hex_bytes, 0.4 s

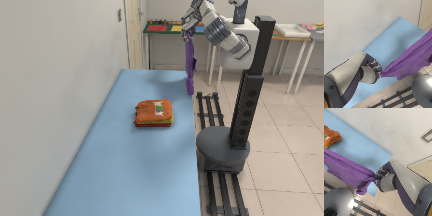R 189 432 1669, 18 97 -17, -98 18 1, 0, tips 16 42 122, 21 57 125, 4 56 124, -12 53 122, -27 55 109. L 171 432 1400, 18 98 -2, 98 -18 -11, 0, tips 15 -43 122, 22 -56 125, 4 -55 124, -12 -51 122, -28 -53 110. Base. Camera 816, 0 55 84, 100 -1 0

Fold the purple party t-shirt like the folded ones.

7BBA978CA7AB8017F6FFF8008008008008008008008008008008008008008008007E45668D78367F8805FFF800800800800800800800800800800800800800800800800800800
